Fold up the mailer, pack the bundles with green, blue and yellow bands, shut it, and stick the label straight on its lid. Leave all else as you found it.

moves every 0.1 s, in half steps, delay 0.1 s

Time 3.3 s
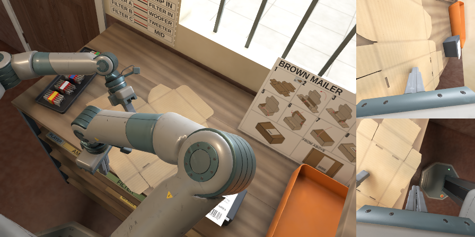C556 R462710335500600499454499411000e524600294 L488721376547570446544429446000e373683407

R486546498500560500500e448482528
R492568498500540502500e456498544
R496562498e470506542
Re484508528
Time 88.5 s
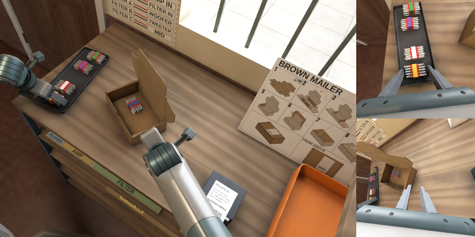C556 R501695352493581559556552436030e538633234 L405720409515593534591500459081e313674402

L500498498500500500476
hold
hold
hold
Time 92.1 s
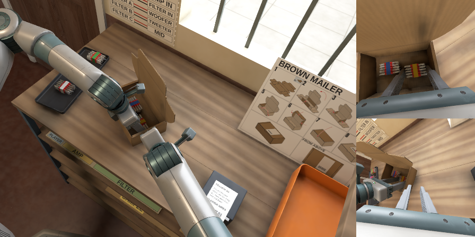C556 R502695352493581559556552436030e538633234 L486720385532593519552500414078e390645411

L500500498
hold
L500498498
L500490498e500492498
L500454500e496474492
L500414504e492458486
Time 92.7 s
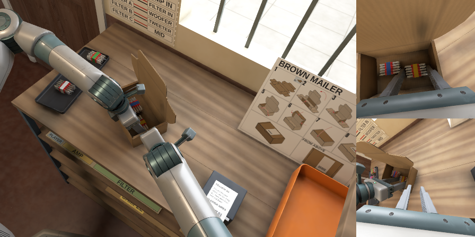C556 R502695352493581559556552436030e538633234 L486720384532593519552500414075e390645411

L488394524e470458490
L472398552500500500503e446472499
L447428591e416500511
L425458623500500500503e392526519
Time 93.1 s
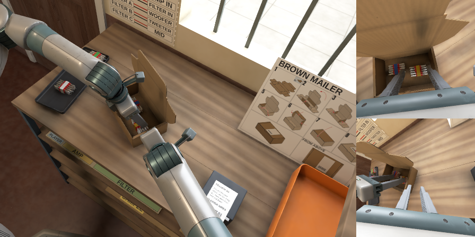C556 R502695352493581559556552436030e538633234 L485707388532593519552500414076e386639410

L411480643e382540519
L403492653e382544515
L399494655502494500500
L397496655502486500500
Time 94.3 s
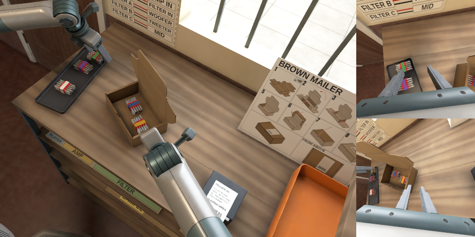C556 R501695352493581559556552436030e538633234 L440704456520593531585499448079e346654413

hold
hold
hold
hold
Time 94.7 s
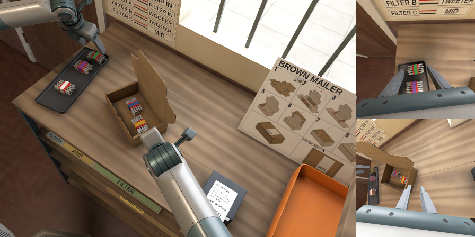C556 R502695352493581559556552436030e538633234 L434705464515593534592500460079e344655413

L500520504
L498544510500498500500
L498566514
L496570512
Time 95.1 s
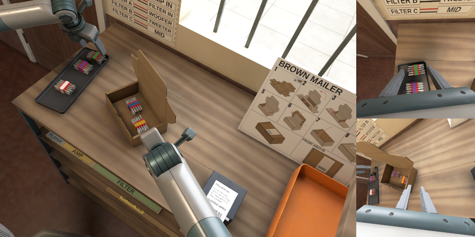C556 R501695352493581559556552436030e538633234 L434708465515593534592500461079e344655413

L488552510502498500500
L480528508
L480512506
L486508504
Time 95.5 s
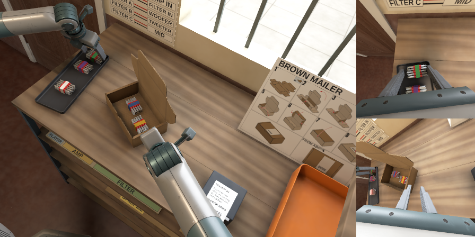C556 R501695352493581559556552436030e538633234 L432716467515593535592500461079e343659413

L492516502
L496524500
L496526500
L496524500500500504478
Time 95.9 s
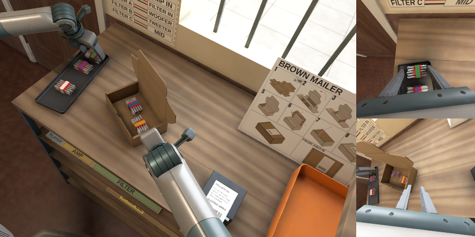C556 R501695352493581559556552436030e538633234 L432717467516592535592498461079e342660413

hold
hold
L498500498
hold
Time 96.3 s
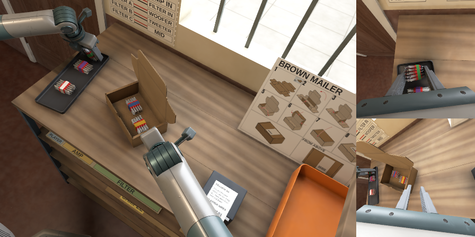C556 R501695353493581559556552436030e538633234 L431721468515593534592500462057e342661413

hold
hold
hold
hold
hold
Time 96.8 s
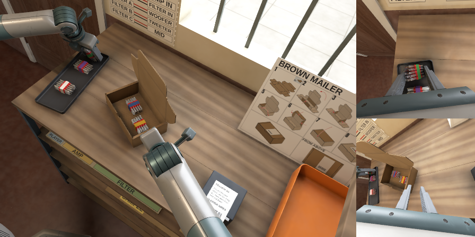C556 R501695352493581559556552436030e538633234 L431720467514593535592500461057e342661413

L500496498500500500512
hold
hold
hold
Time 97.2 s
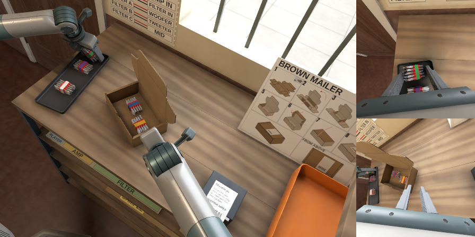C556 R501695352493581559556552436030e538633234 L431720468514593535592500461069e342661413

L500498498500500500511
hold
L498498498500500500509
hold
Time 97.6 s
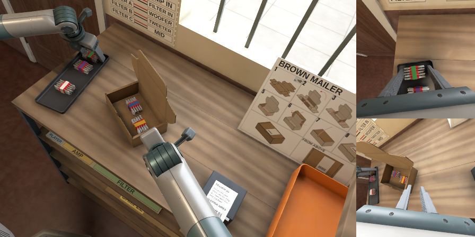C556 R501695352493581559556552436030e538633234 L431720468514593535592500461080e342661413

hold
hold
hold
L498496496500500500487
L496496496500500500468
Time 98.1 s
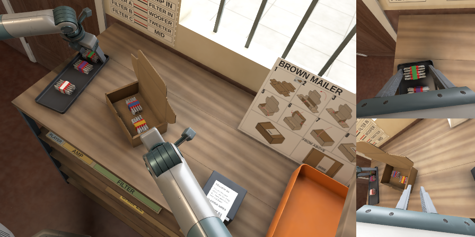C556 R501695352493581559556552436030e538633234 L431720468514593534592500461089e342661413

L494496496
L494496496
hold
L496496496
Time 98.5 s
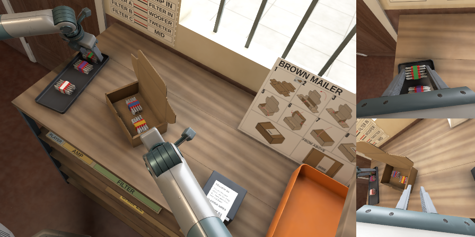C556 R501695352493581559556552436030e538633234 L430720467514593534592500461069e341661413

hold
hold
hold
L500464494e504482498
L502434490500502500500
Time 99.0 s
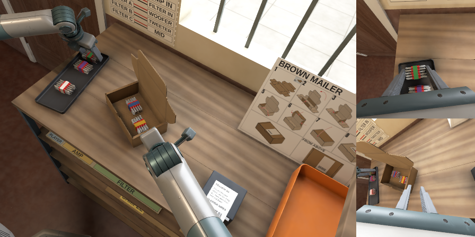C556 R501695352493581559556552436030e538633234 L430720467514593534592500461069e341661413

L518414474502508500500
L538416454500518500500
L569434423500534500500
L597450399500546500500e544466504
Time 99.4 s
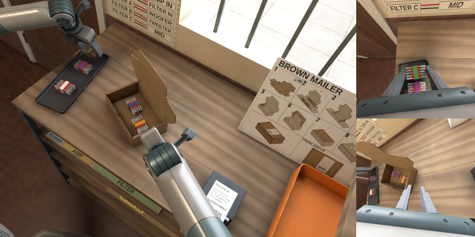C556 R501695352493581559556552436030e538633234 L433709463516593534590500457069e342657413

L615462381500554500500e556466505
L625468371500560500500e566464505
L627472365500560500500e574466505
L625476365500558500500e582464503
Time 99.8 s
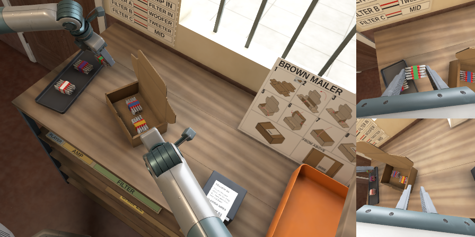C556 R502695352493581559556552436030e538633234 L450703446525593528574501433069e349652413

L623482361500546500500
L617486359498534500500
L613492355498520500500e606464495
L609498353e614460489
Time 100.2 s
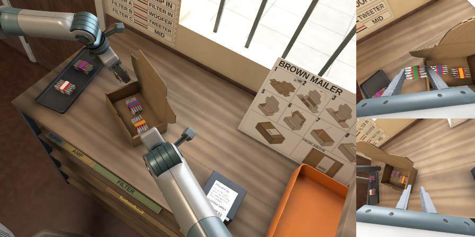C556 R501695352493581559556552436030e538633234 L469700425530593521556501417069e362647413

L607502353e622460483
L605504355500502498500e628462477
L599510367500502498500e624470473
L587520385e614482473
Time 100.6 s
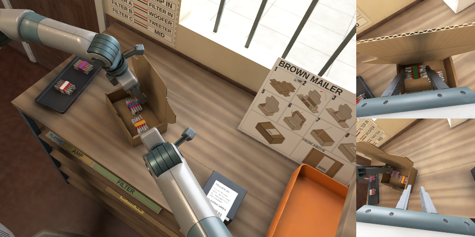C556 R502695352493581559556552436030e538633234 L486701403531593521554501416069e380640411

L567540423e588498481
L548556458e562518493
L526568484e538532504
L512570496e524536508
